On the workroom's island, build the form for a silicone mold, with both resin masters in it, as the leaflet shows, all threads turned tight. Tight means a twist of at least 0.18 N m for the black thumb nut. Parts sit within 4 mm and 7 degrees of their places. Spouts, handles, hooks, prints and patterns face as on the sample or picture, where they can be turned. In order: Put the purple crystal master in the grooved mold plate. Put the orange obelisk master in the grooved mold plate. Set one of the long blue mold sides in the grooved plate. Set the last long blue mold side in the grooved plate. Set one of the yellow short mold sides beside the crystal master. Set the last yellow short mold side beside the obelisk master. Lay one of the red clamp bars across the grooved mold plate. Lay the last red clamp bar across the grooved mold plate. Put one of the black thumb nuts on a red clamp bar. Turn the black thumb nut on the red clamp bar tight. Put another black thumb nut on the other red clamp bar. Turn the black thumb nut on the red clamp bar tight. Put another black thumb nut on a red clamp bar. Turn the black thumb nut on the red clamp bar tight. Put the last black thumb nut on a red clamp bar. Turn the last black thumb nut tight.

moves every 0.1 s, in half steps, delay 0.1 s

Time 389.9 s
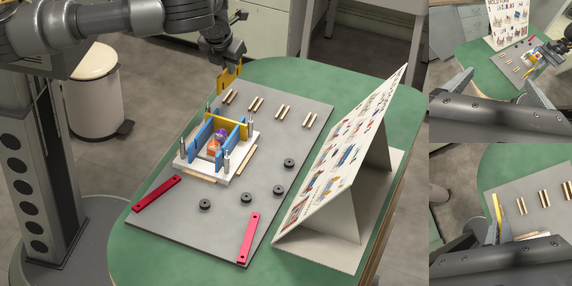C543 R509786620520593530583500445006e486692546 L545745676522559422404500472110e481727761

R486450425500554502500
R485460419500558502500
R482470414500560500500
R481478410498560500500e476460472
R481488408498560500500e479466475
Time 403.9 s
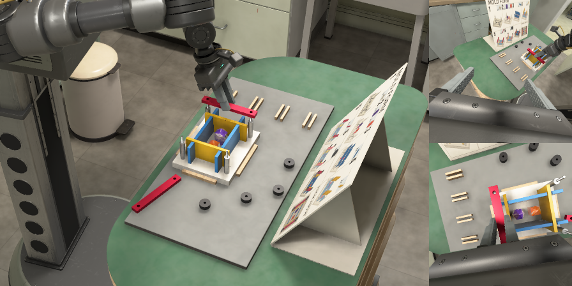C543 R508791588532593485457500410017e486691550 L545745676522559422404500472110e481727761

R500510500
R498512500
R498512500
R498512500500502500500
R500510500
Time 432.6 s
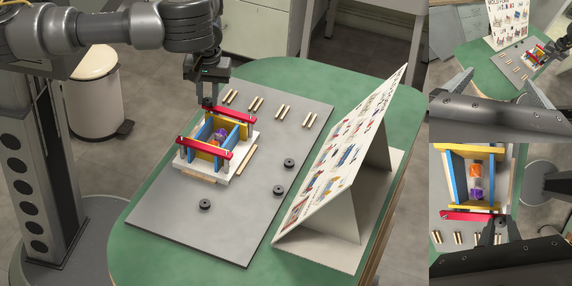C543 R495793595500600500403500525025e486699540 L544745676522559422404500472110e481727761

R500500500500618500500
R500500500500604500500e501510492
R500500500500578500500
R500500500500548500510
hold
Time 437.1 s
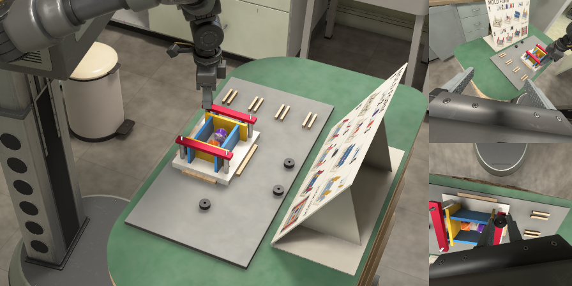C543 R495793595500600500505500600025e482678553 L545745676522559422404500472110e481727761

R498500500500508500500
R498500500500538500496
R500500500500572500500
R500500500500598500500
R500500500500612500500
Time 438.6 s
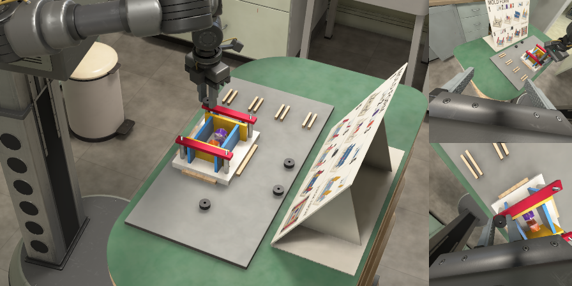C543 R495793595500600500563500422025e485691544 L545745676522559422404500472110e481727761

R500500500500620500500e502518491
R500500500500618500500
R500500500500618500500
R500500500500618500500
R500500500500620500500e502518491
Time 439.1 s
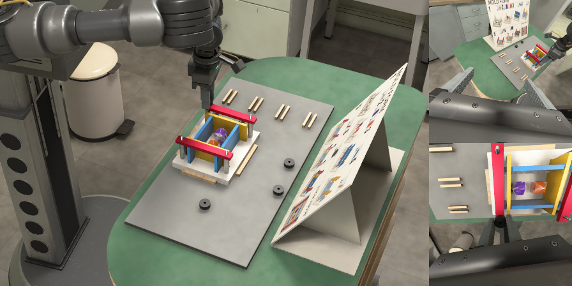C543 R495793595500600500465500406025e486696541 L545745676522559422404500472110e481727761

R500500500500620500500
R500500500500618500500e500500500
R500500500500618500500e499492504
R500500500500618500500
R500500500500620500500e501508496
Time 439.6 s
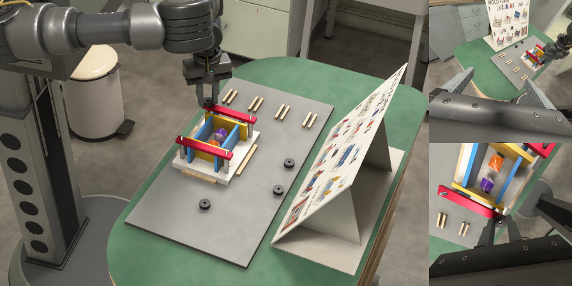C543 R495793595500600500401500484025e486698540 L544745676522559422404500472110e481727761

R500500500500618500500e500494502
R498500500500620500500
R498500500500618500500e501512494
R500500500500614500500
R500500500500592500500e501510496
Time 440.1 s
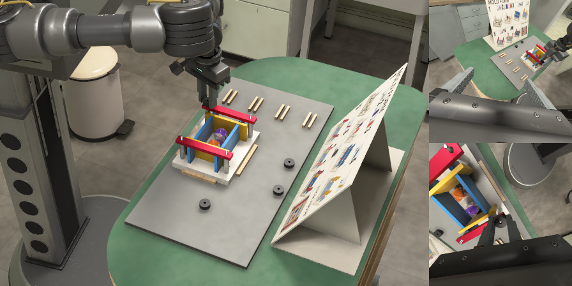C543 R495793595500600500436500577025e486700540 L545745676522559422404500472110e481727761

R500500500500564500510e500496500
R500500500500532500509
hold
R498500500500502500500
R498500498500494500500
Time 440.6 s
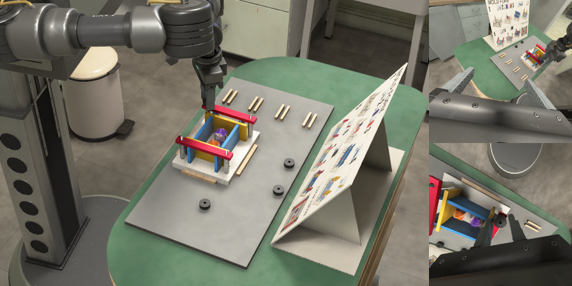C543 R495794595500600500471500596034e486700540 L545745676522559422404500472110e481727761

R498500498500464500500
R500500498500428500500e498486502
R500500500500402500500
R500500500500388500500e498476509
R500500500500382500500
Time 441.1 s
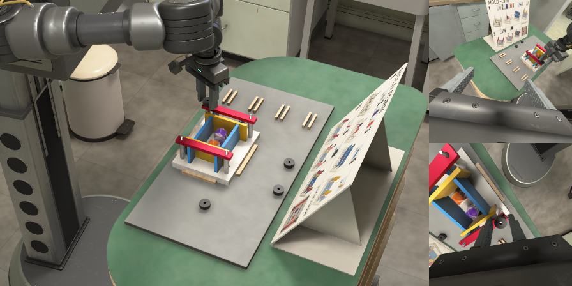C543 R495794595500600500427500569034e486698540 L545745676522559422404500472110e481727761

R500498500500382500500
R500498500500380500500e497480507
R500500500500382500500
R500500500500380500500e496476513
R500500500500382500500
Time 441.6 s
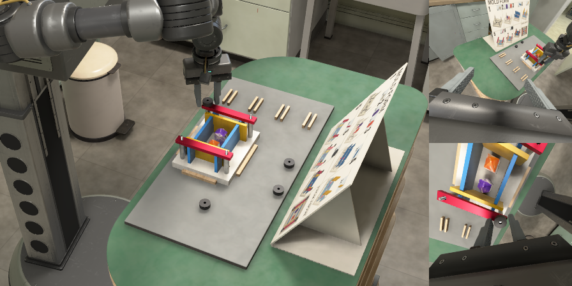C543 R495794595500600500404500471034e486693543 L545745676522559422404500472110e481727761

R500498500500382500500
R498500500500380500500e496476513
R498500498500382500500
R500500498500380500500
R500500500500380500500e494478513
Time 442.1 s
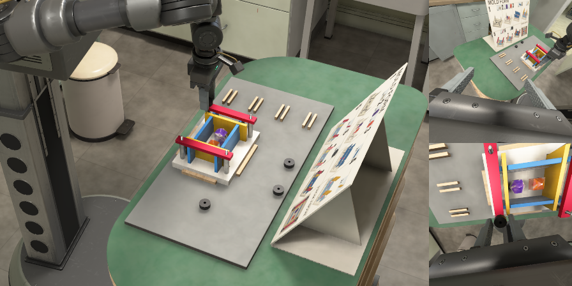C543 R495794595500600500477500403034e485687546 L545745676522559422404500472110e481727761

R500498500502380500500
R500498500500380500500
R500500498500380500500e495478517
R500500500500382500500
R500500500500382500500e499494504
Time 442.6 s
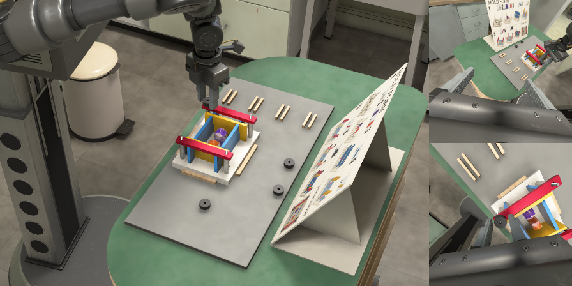C543 R495794595500600500573500432034e483682550 L545745676522559422404500472110e481727761

R500500500500382500500
R500500498500382500500e498498500
R500500498500382500500e501504494
R498500500500382500500
R500500500500380500500e500498500
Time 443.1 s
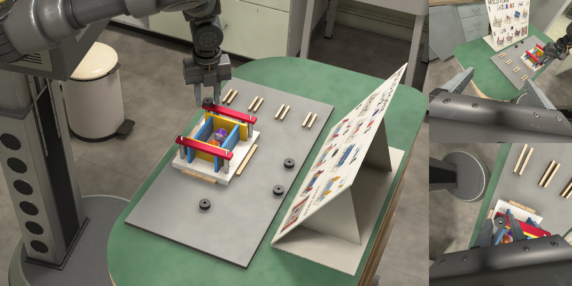C543 R495794594500600500596500528034e483681551 L545745676522559422404500472110e481727761

R500500500500380500500e500500500
R500500500500382502500
R500500500500386502500
R500500500500408500500
R498498500500436500500
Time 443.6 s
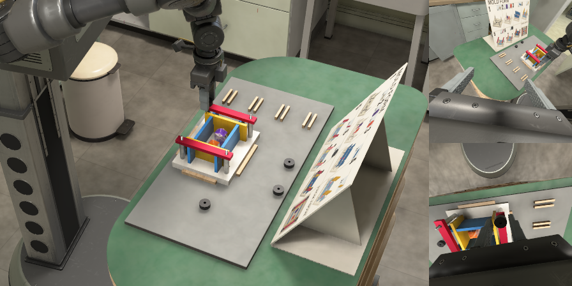C543 R495794595499600500526500597034e483680552 L545745676522559422404500472110e481727761

R500498498500468500500
R500500498500488500500
hold
hold
hold
R500500500500500500466
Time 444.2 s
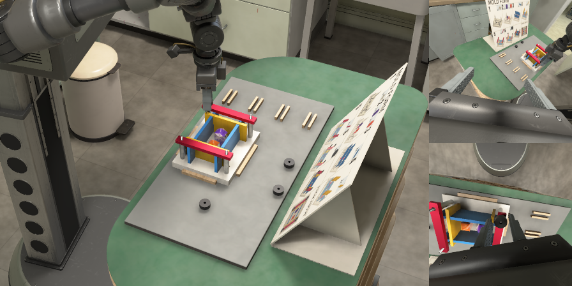C543 R495794594500600500505500600034e482679553 L545745676522559422404500472110e481727761

hold
R500500500
hold
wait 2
R500498500500520500500
R500498500500554500500
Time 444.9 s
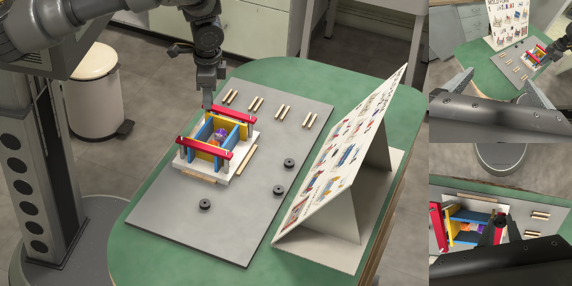C543 R495794595500600500505500600025e482679553 L545745676522559422404500472110e481727761

R500500500500586500500
R500500500500606500500e505516485
R500500500500614500500
R500500500500618500500
R500500500500620500500
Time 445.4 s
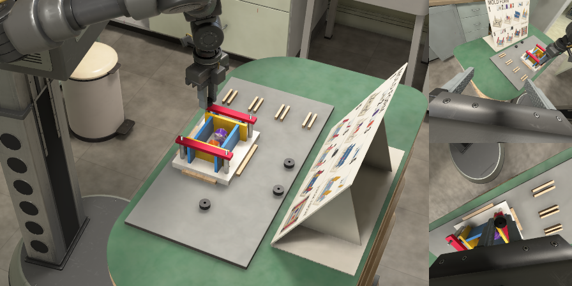C543 R495794595500600500571500571025e483683550 L545745676522559422404500472110e481727761

R500500500500618500500e504516487
R500500500500618500500
R500500500500620500500
R500500500500618500500
R500500500500620500500
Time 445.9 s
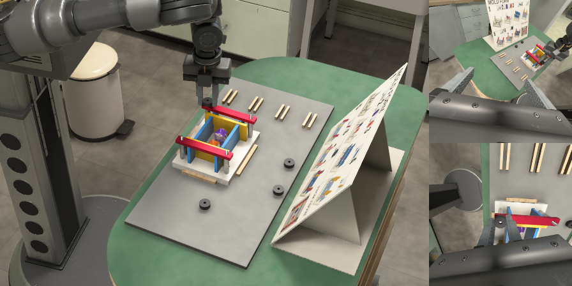C543 R495794595500600500597500474025e485688545 L545745676522559422404500472110e481727761

R500500500500620500500e503516493
R500500500500620500500
R500500500500618502500
R500500500500620502500
R500500500500618502500
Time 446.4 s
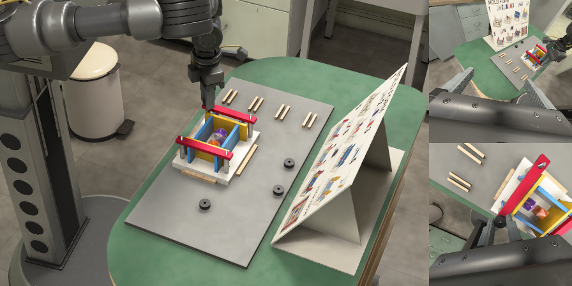C543 R495794595500600500526500403025e485693543 L545745676522559422404500472110e481727761

R500500500500618502500
R498500500500618502500e502518491
R498500500500618502500
R498500500500618502500
R498500500500620500500e500500498
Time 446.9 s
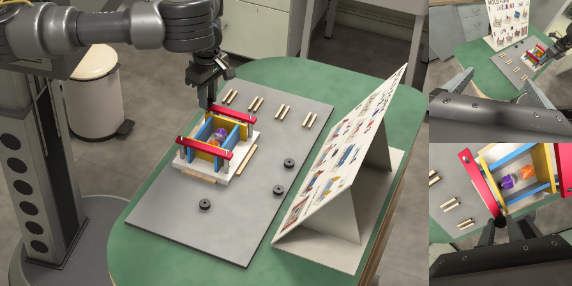C543 R495794595500600500430500429025e486699540 L545745676522559422404500472110e481727761

R498500500500620500500e499490504
R498500500500618500500
R500500500500620500500e501504494
R500500500500620500500e500494500
R500500500500618500500
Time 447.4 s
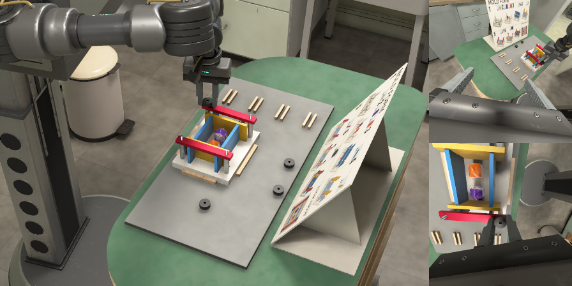C543 R495794595500600500403500526025e486700540 L545745676522559422404500472110e481727761

R500500500500618500500e501510494
R500500500500606500500
R498500500500580500500
R498500500500548500510
R498500500500522500500
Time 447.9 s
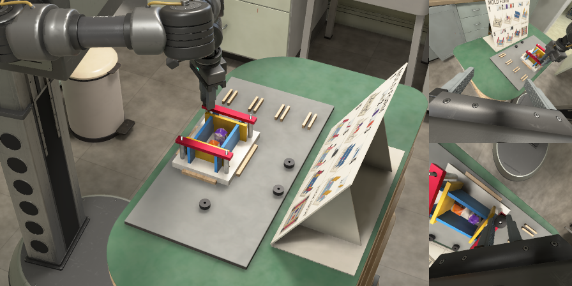C543 R495794595500600500462500592025e487702540 L545745676522559422404500472110e481727761

hold
R500500500500498500500
hold
hold
hold
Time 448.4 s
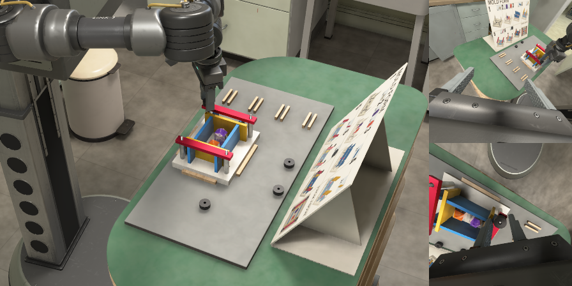C543 R495794595500600500470500595035e487702539 L545745676522559422404500472110e481727761

hold
hold
R498498498e498486502
R500498498500496500500e498478502
R500498498500486500500e498474509
R500500500500448500500
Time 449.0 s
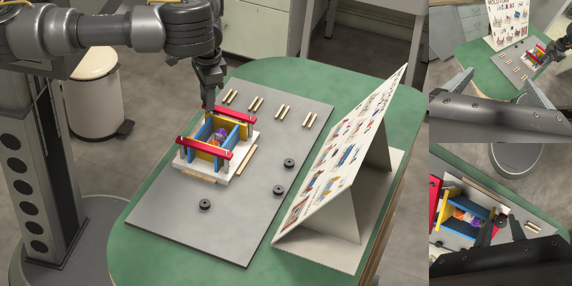C543 R495794595500600500468500595035e486700540 L545745676522559422404500472110e481727761

R498500500500408500500
R498500500500386500500
R500500500500386500500e498478509
R500500500500408500500
R500500500500434500500
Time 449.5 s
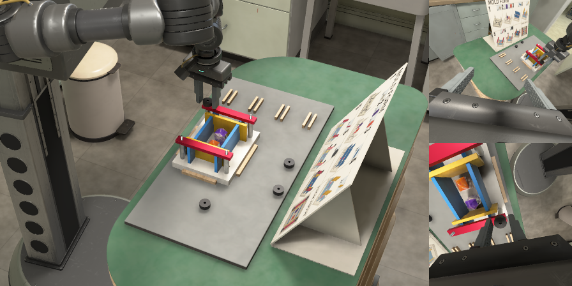C543 R495794595500600500410500543035e486695542 L545745676522559422404500472110e481727761

R500498500500466500500
R500498498500488500500
R500500498
R500500500500500500465
R500500500
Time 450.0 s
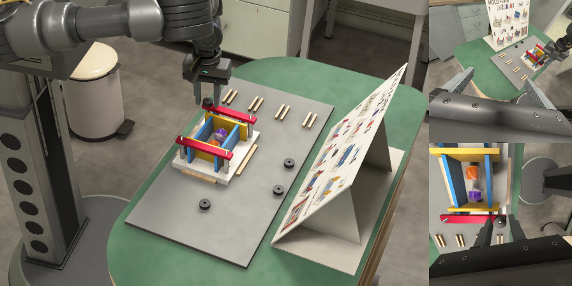C543 R495794595500600500402500522035e486694543 L545745676522559422404500472110e481727761

hold
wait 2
R500500500502504500500
R500500500500508500500
R500500500500518500500
R500500500502524500500
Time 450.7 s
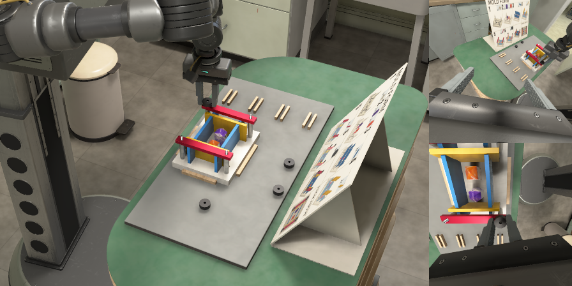C543 R495794595500600499403500523025e486694543 L545745676522559422404500472110e481727761

R500500500502524500500
R500500500500518500500
hold
R500500500500506500500
hold
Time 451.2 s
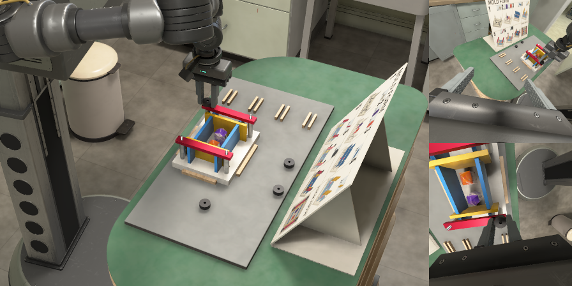C543 R495794595500600500407500537025e486695542 L545745676522559422404500472110e481727761

hold
R498500500500504500500
R498500500500506500500
R498500500500516500500
R498500500500526500500
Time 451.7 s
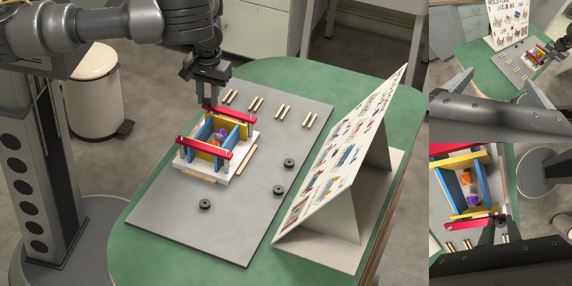C543 R495794595500600500408500539025e486695542 L545745676522559422404500472110e481727761

R498500500500524500500e500498498
R498500500500518500500
R498500500500512500500
hold
hold
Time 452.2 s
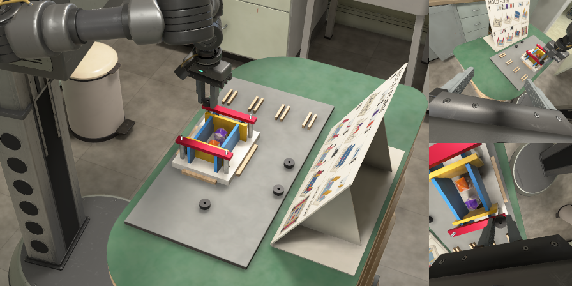C543 R495794595500600500415500552025e486695542 L545745676522559422404500472110e481727761

R498500500500502500513
hold
R500498500
hold
hold
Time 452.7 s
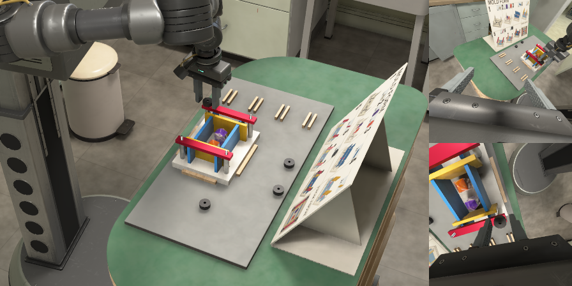C543 R495794595500600500415500553038e486695542 L545745676522559422404500472110e481727761

hold
R500490498
R500478498500498500500
R506468491500490500500
R514466479500478500500
R527470460500458500500
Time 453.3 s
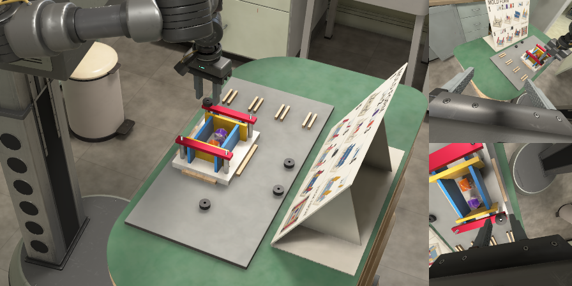C543 R495790594500600500414500551038e485692541 L545745676522559422404500472110e481727761

R539480446500440500506
R548498432500422500500e484480460
R556512420500410500500e486488460
R560522416500404500500e489496463
R560526416500402500500e493504471
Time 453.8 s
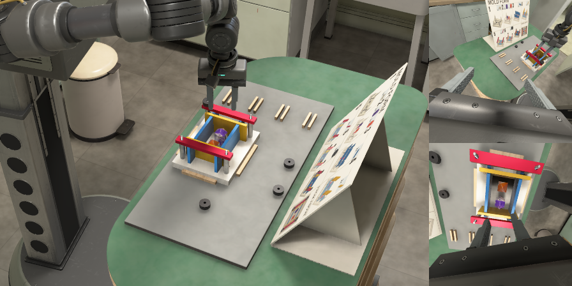C543 R505787580500600500400500498044e482687532 L545745676522559422404500472110e481727761

R560530418500402500500e494508477
R560532418500402500500e497522474
R560534418500402498500e500540469
R558536418500402498500e502556469
R556538420500404498500e504560477
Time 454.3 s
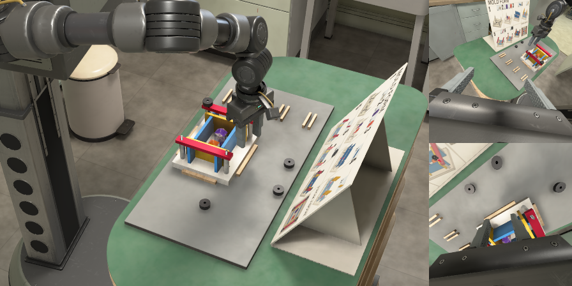C543 R521794559500600500436500423044e481691525 L545745676523559422404500472110e481727761

R555540425500406500500e503558483
R547538434500416498500e505552493
R539534446500430498500e507542505
R528522462500450498500e505530503
R518514476500466498500e502524502
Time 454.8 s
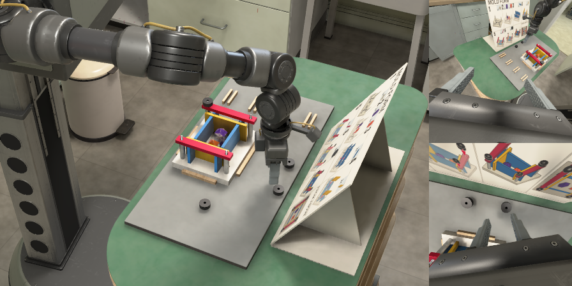C543 R534804541500600500506500400044e482705522 L545745676522559422404500472110e481727761

R508508488e500516500
R503502495498494500500e502508500
Re502500502
hold
hold
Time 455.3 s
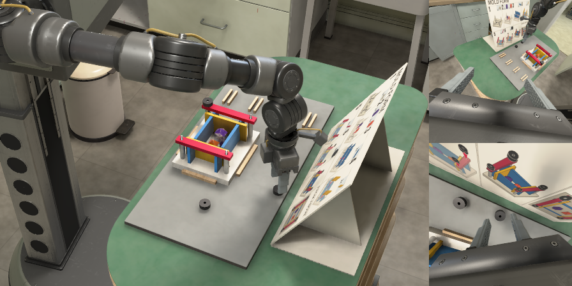C543 R536806537500600500522500402044e482709522 L545745676522559422404500472110e481727761

hold
hold
R500508500
R500516502
R498528502
R500532500
